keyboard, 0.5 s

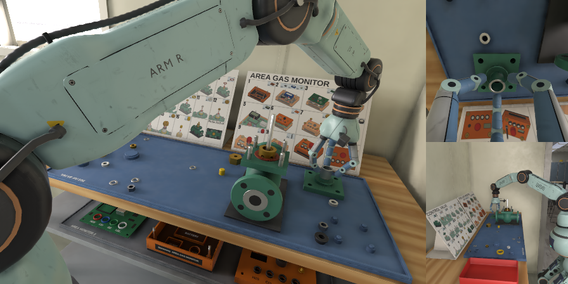R 336 309 565, -1 100 0, -61 -1 79, 44, tips 0 -30 146, 26 15 147, -26 15 146. Base. Camera 1238, 3 41 91, 100 -6 0

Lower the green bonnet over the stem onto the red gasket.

> f6 x8 thumb 0 5 0 index -4 -3 1 middle 3 -2 0
